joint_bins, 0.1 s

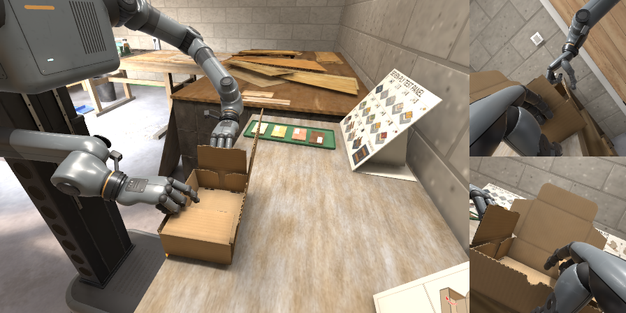R joints -43 1 -26 126 5 -21 -2, 401 -112 63, 42 31 -85, 89 3 45, 44, tips 17 5 124, 27 87 125, 6 44 75, -13 40 66. L joints 27 64 -56 110 130 -32 -83, 432 81 71, 6 -47 -88, -12 87 -47, 39, tips 17 -18 124, 26 -74 125, 6 -74 124, -15 -75 121. Torso joints 736. Base. Camera 633 -460 454, -22 82 -53, 96 26 0

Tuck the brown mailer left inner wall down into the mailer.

128 128 128 128 128 128 128 116 128 128 128 128 128 128 128 128 128 128 128 128 123 130 136 123 134 117 121 105 128 128 128 128 128 128 128 128 128 128 128 128 128 128 128 128
